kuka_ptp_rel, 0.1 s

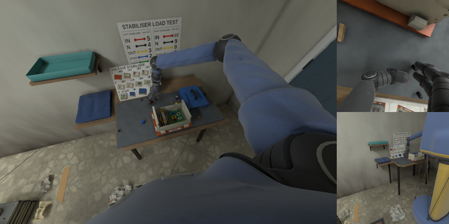R joints 87 28 -110 83 -64 5 41, 837 -123 820, -4 12 -99, -25 96 13, 22, tips 0 21 143, 15 66 178, -15 66 178. Torso joints 776. Base. Head -17 53. Camera 130 -27 1583, 57 -18 -80, -29 -96 0

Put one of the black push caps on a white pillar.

PTP_REL {A1 -0.28, A2 -0.04, A3 -0.04, A4 -0.17, A5 0.19, A6 -0.15, A7 -0.13}
GRIP(21.7)
SET_thumb({thumb_x 0.0, thumb_y 0.3, thumb_z -1.7})
